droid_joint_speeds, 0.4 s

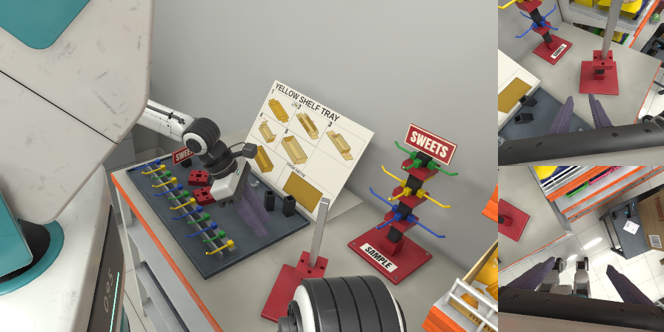R joints 103 40 -78 123 -71 101 -84, 334 -133 276, 0 0 -100, -17 -98 0, 128. L joints 81 101 -93 133 75 -48 15, 402 357 145, 51 -20 -84, -37 -93 0, 38. Torso joints 386. Base. Camera 239 -263 763, 16 80 -58, 99 -17 4

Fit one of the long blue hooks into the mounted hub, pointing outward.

[0.00, 0.00, 0.00, 0.00, 0.00, 0.00, 0.00, 0.00, 0.02, 0.76, -0.18, -0.15, 0.35, 0.13, -0.58, 0.77, 0.000, 0.000, 0.000, 0.000]
